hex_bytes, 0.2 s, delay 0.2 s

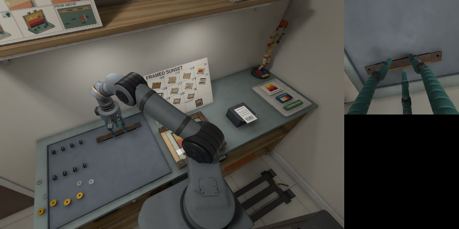R -306 780 531, 0 100 0, -56 0 -83, 59. Base. Head -26 50. Camera 825, 0 77 64, 100 0 0

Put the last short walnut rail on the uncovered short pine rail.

7FC7FC83C80080080088F800800800800800
